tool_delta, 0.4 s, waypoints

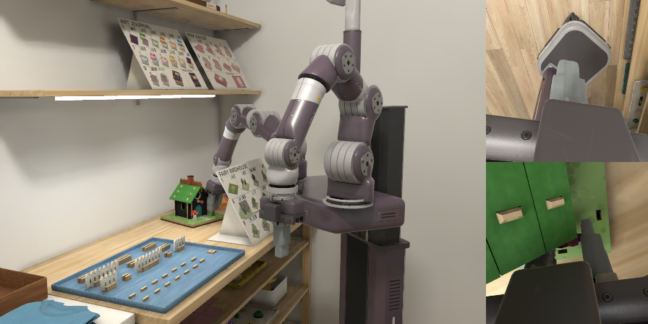R -131 495 2098, -19 97 18, 67 0 74, 30. L 86 356 1077, 0 100 0, -75 0 66, 0. Base. Camera 550, 0 14 99, 100 1 0

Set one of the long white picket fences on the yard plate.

R500499499500500500516 L500500500 B500500500
